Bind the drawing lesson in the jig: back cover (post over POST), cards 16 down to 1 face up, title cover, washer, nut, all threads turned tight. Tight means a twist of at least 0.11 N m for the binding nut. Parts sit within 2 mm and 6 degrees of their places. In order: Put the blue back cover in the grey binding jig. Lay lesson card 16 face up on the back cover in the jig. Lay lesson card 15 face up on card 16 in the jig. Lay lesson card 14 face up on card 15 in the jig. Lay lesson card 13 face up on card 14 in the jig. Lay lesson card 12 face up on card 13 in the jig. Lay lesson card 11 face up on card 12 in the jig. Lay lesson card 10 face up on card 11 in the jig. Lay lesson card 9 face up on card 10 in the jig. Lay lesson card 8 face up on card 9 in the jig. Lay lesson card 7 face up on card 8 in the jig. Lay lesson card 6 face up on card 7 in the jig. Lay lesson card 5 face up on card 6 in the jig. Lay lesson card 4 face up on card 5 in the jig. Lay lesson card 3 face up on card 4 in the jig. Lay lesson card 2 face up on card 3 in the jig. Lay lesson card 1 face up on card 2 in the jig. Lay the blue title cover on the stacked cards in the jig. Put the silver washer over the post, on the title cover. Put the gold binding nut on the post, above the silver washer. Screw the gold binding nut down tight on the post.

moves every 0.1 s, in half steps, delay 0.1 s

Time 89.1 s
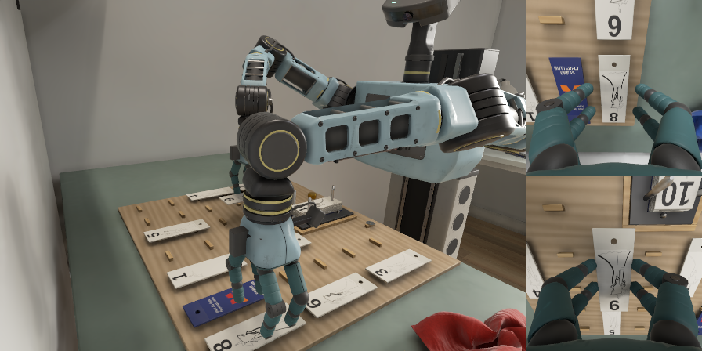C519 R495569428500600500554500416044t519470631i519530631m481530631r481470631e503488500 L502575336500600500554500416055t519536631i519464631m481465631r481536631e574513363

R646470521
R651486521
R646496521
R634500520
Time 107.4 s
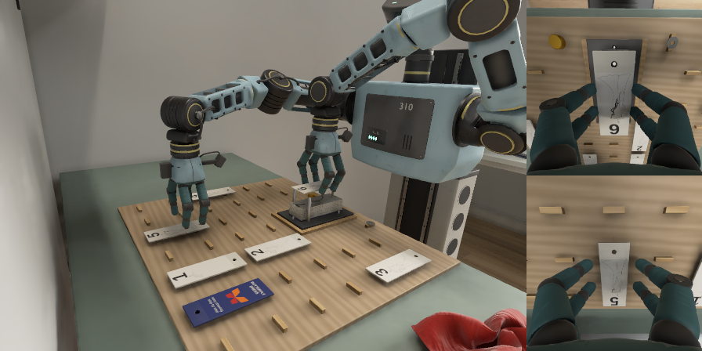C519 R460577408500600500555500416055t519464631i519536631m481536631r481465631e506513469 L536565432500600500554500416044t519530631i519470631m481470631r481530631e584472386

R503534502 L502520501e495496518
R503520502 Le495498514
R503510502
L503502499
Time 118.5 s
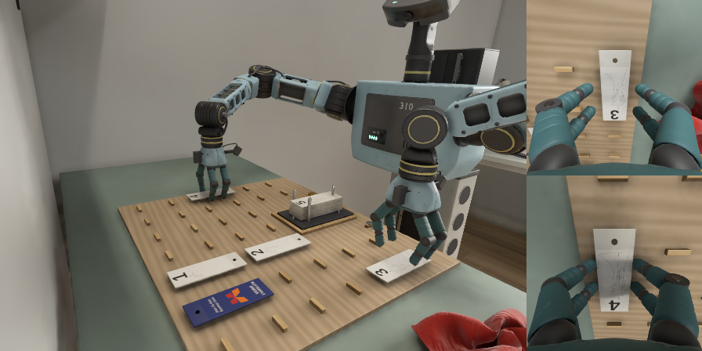C519 R465584462500600500555500416046t519470631i519531631m481531631r481469631e497508528 L567575378500600500554500416055t519535631i519464631m481465631r481536631e631491347

R502498501t500505499i500491498m500491498r500509498
R502488501
R506474499i500492499m500492499
R526452491
R550438481
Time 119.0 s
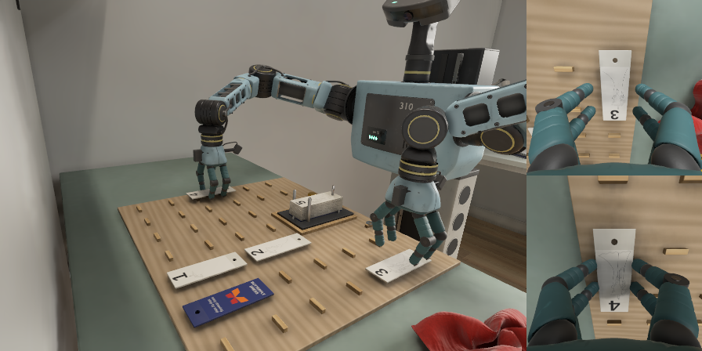C519 R465582462500600500555500416044t519470631i519530631m481530631r481470631e498508528 L566575378500600500554500416055t519535631i519464631m481465631r481536631e631491347

R583438468
R610444457e508462491
R627450449e505462482
R636454448e505460472
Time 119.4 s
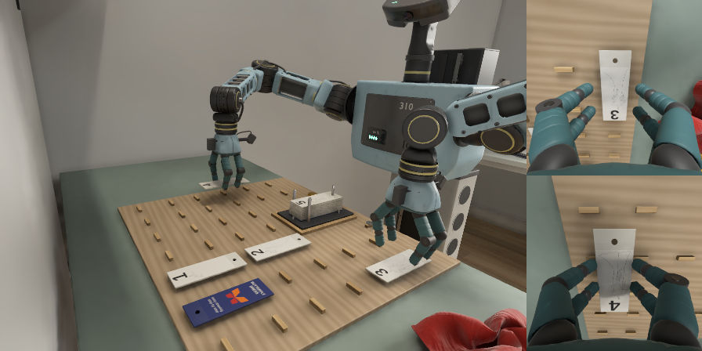C519 R477572456499600500555500416044t519470631i519531631m481530631r481470631e499504529 L567575378500600500554500416055t519535631i519464631m481465631r481536631e631491347

R640456446
R641460447
R642462445
R642466445
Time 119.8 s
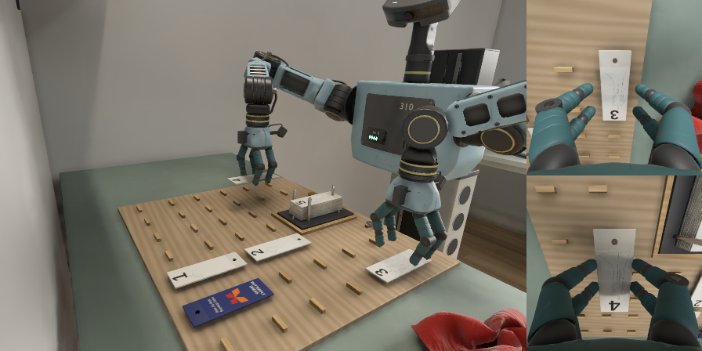C519 R498566448499600500555501416044t519470631i519531631m481530631r481470631e500498524 L567575378500600500554500416055t519535631i519464631m481465631r481536631e631491347

R642476445
R642486445
R637494446e530436407
R626498451e560406406
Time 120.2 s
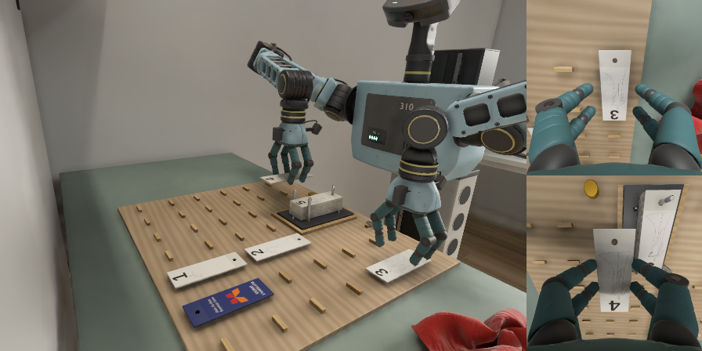C519 R520562439499600500555501416044t519470631i519531631m481530631r481470631e500492513 L567575378500600500554500416055t519535631i519464631m481465631r481536631e631491347

R598500463e571404422
R570502476e563424444
R541506487e543456466
R519510494e524478480
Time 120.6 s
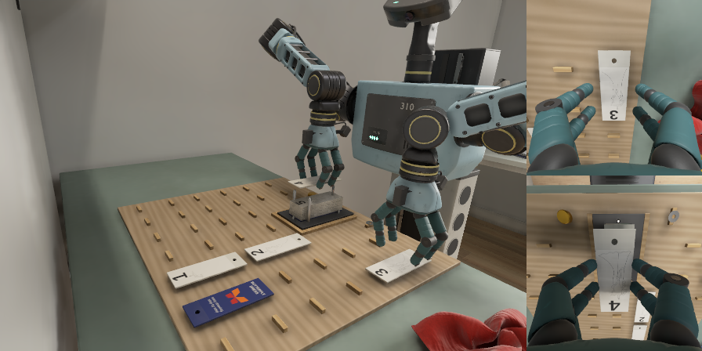C519 R535562433499600501555501416044t519470631i519531631m481530631r481470631e510478500 L567575377500600500554500416055t519535631i519464631m481465631r481536631e631491347

R507512500
R502510501
R502508501
hold
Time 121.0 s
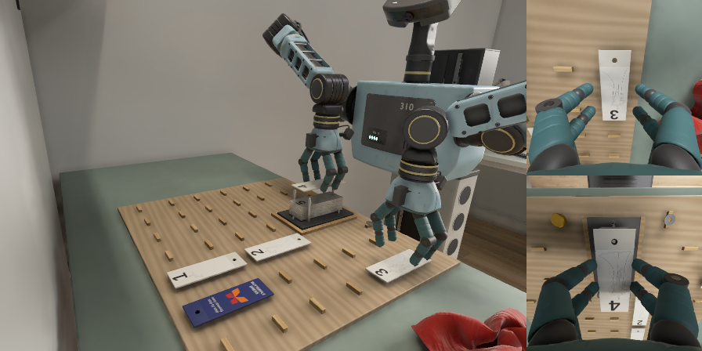C519 R536564433500600500555500416044t519470631i519531631m481530631r481470631e513475497 L567575378500600500554500416055t519535631i519464631m481465631r481536631e631491347

hold
R501500503
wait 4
R499500504
hold
hold
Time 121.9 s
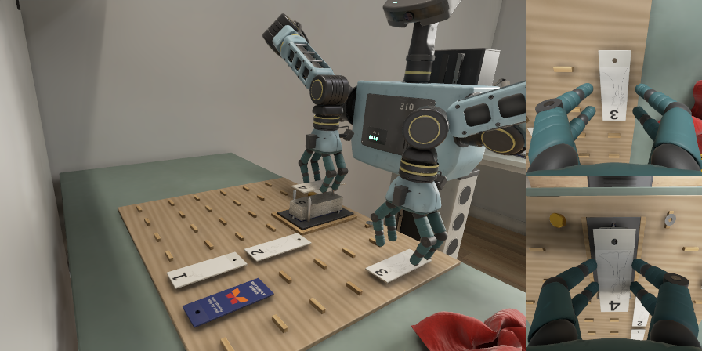C519 R536564433500600500555500416044t519470631i519531631m481530631r481470631e512476497 L567575378500600500554500416055t519535631i519464631m481465631r481536631e631492347

hold
hold
R500500500 L501506503
R498504499 L499516502e491514492
R498508499 L499530502e487528486
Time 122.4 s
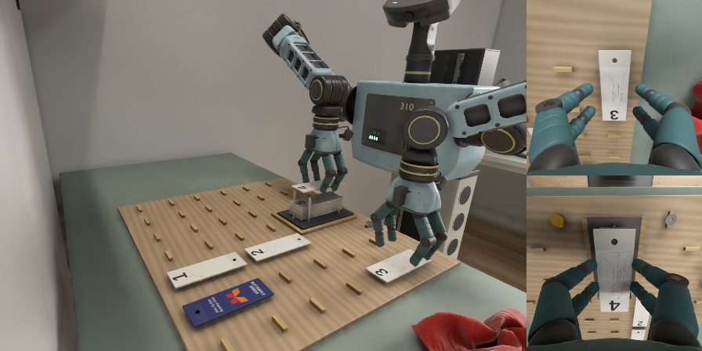C519 R536564433500600500555500416044t519470631i519531631m481530631r481470631e512476497 L567575378500600500554500416055t519535631i519464631m481465631r481536631e631492347

R499512502 L499542502e485538483
R501516503 L502542501e486536485
R501518503e502500489 L502534501e489530488
R501514503 L502522501e494520491
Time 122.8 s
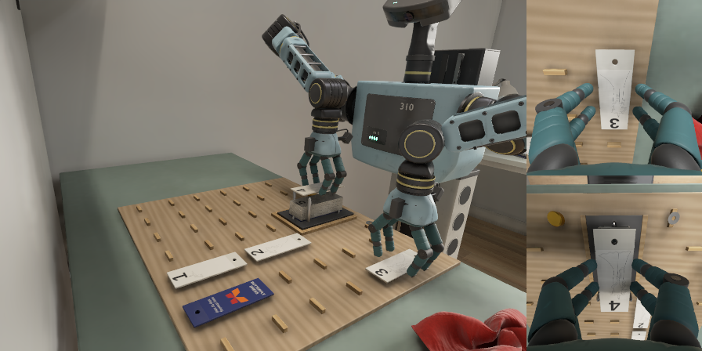C519 R536566433500600500555500416044t519470631i519531631m481530631r481470631e512476497 L566581377500600500554500416055t519535631i519464631m481465631r481536631e629496345

R501508503
hold
L501500503
hold
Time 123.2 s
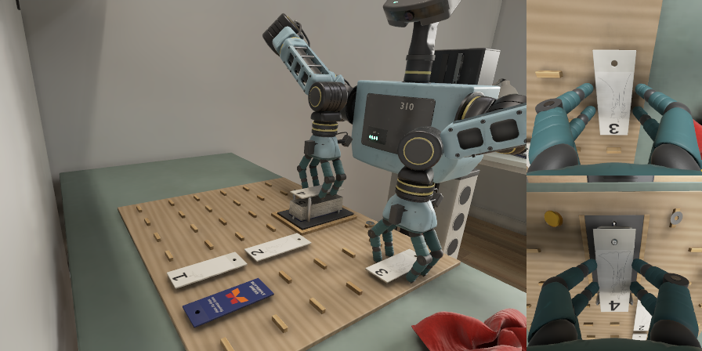C519 R536568433500600500555500416044t519470631i519531631m481530631r481470631e513476496 L566583377500600500554500416055t519535631i519464631m481465631r481536631e628499344

hold
R502508501 L501500503t500495500i500505500m500505500r500495500
R502516501e505498489 Le499510497
R502524501e509496484 L501502503t500495500i500505500m500505500r500495500
R501524503t500503499i500494499m500494499r500505499e511496484 Lt500495500i500505500m500505500r500495500
R501520503t500501500i500498500m500498500r500502500 Lt500499500i500501500m500502500r500498500
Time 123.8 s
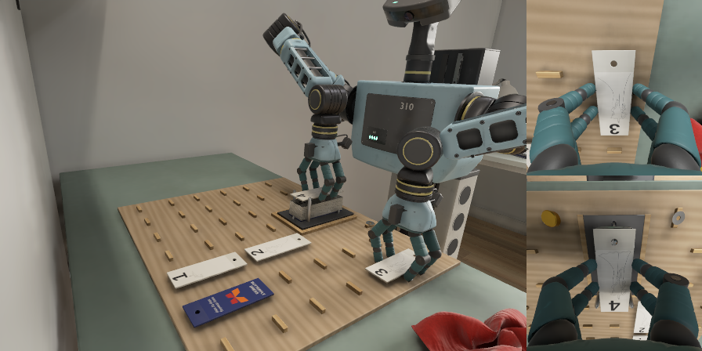C519 R536570433500600500555500416044t519470631i519531631m481530631r481470631e513476494 L566584378500600500554500416047t519531631i519468631m481468631r481532631e628499343

R501514503t500499500i500501500m500501500r500499500 L502498504t500497500i500507499m500506499r500493499
Rt500497500i500503500m500503500r500497500 L502488504t500495499i500509498m500509498r500491498
R501500503t500495500i500505500m500505500r500495500 L500474507e506504499
R502488501 L490454522m500507499e494502498
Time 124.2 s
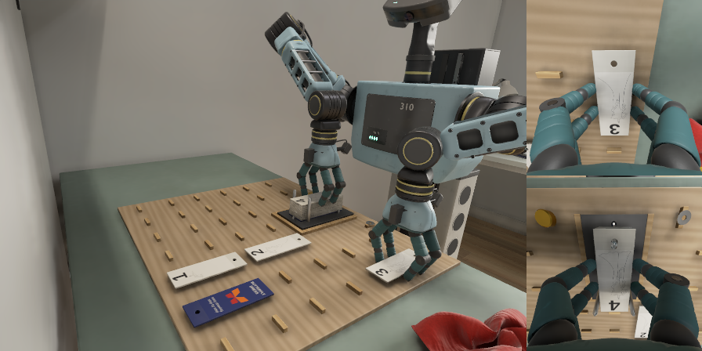C519 R536573433500600500555500416047t519469631i519532631m481532631r481468631e514475493 L566583378500600500554500416045t519530631i519470631m481470631r481531631e629500343

R501474503 L478438543i500507499e470496501
R494450513 L462434573e434472511
R482434526t500499500 L446438599r500493499
R460442555 L437444617500500500500
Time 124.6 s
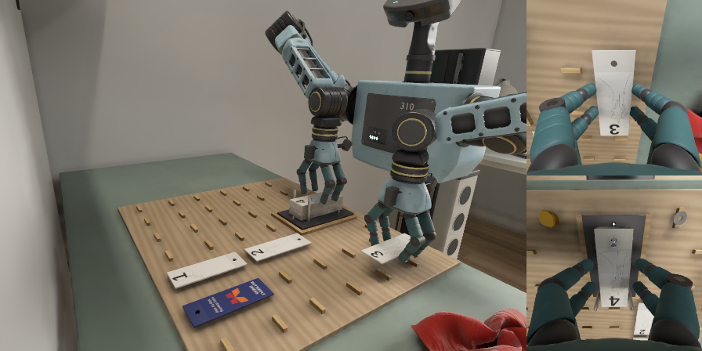C519 R536569433500600500555500416055t519465631i519536631m481535631r481465631e514474495 L564575382500600500554500416044t519530631i519470631m481470631r481530631e626499344

R436462582 L433448629e371430559
R418484604 L434450632e380408590
R412496614 L432452633e392396615
R411502618e478566648 L432462633e402400634
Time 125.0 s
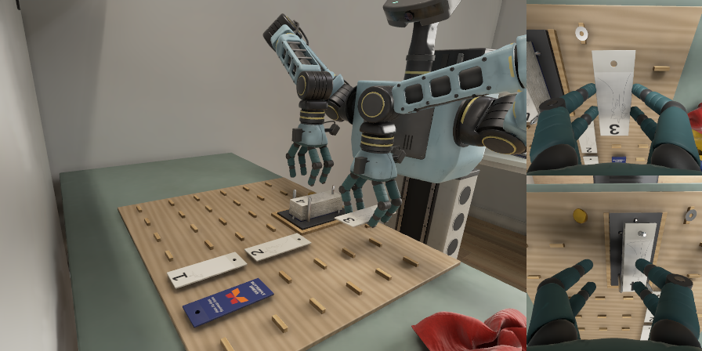C519 R527562443500600499555499416056t519464631i519536631m481536631r481465631e512475511 L553567400500600499554499416044t519530631i519469631m481470631r481530631e607488351

R414506618e476600651 L431474632e409420642
R415510616e480630649 L432486626e417444635
R417514610e493640636 L439494613e429464624
R426512597e506626611 L453498589e449478598
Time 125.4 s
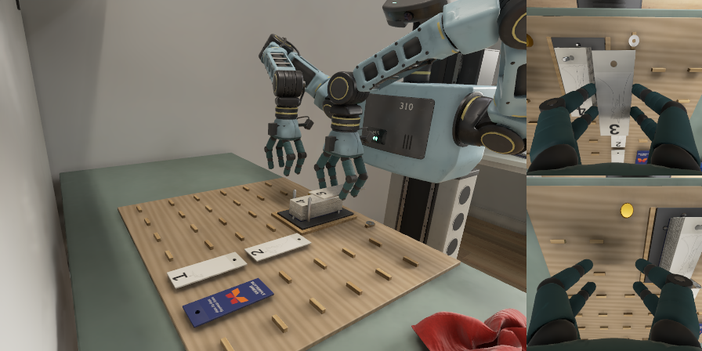C519 R513563460501600499555499416056t519464631i519536631m481536631r481465631e509487535 L543562420501600499554499416044t519530631i519469631m481470631r481530631e592474372

R440510580e515602581 L468500563e466486574
R460506555e514570551 L482506536e483490549
R476504535 L493510517e492492533
R488502518 L498512506e496494524
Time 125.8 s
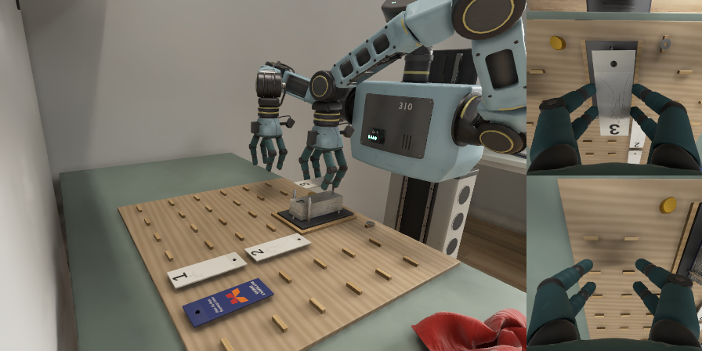C519 R503564474501600499555499416056t519464631i519536631m481536631r481465631e510505550 L536562432500600499554499416044t519530631i519469631m481470631r481530631e585471385

L500512500e499494519
hold
hold
hold
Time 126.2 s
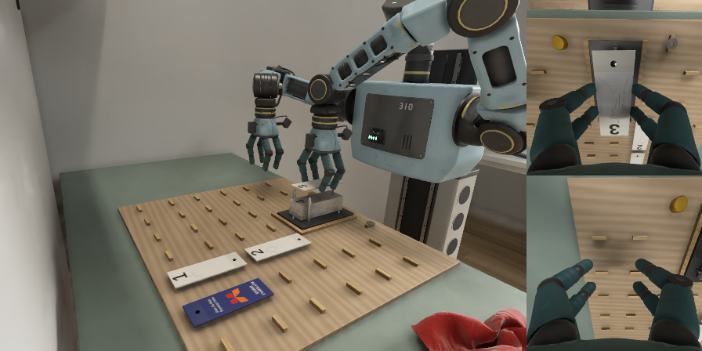C519 R501565476500600500555500416056t519464631i519536631m481536631r481465631e511508552 L536564433500600500554500416044t519530631i519469631m481470631r481530631e585470389

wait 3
R504498498 L504500498
hold
hold
R502498497
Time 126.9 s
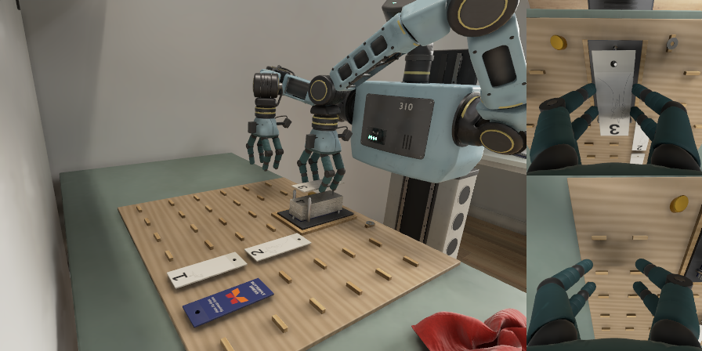C519 R501565476500600500555500416056t519464631i519536631m481536631r481465631e511508552 L536564433500600500554500416044t519530631i519469631m481470631r481530631e585470389

hold
hold
hold
L501500496500502500500
L499504494
